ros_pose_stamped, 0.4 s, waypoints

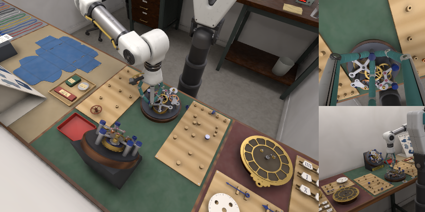R 402 -59 937, 0 0 -100, -82 -57 0, 14, tips 0 -13 199, 12 7 199, -11 8 199. Camera 827 175 1547, -56 -25 -79, -50 86 8
pose: {position: {x: 0.4017, y: -0.0591, z: 0.9373}, orientation: {x: -0.885, y: 0.465, z: 0.001, w: 0.002}}
gripper: {position: 0.0138}
thumb: {thumb_x: 0.0000, thumb_y: -0.0130, thumb_z: 0.1987}
index: {index_x: 0.0116, index_y: 0.0068, index_z: 0.1989}
middle: {middle_x: -0.0111, middle_y: 0.0076, middle_z: 0.1992}

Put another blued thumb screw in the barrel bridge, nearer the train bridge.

pose: {position: {x: 0.4012, y: -0.0591, z: 0.9370}, orientation: {x: -0.524, y: 0.852, z: 0.001, w: 0.003}}
gripper: {position: 0.0099}
thumb: {thumb_x: 0.0000, thumb_y: 0.0044, thumb_z: 0.1922}
index: {index_x: -0.0133, index_y: -0.0056, index_z: 0.1879}
middle: {middle_x: 0.0129, middle_y: -0.0085, middle_z: 0.1873}
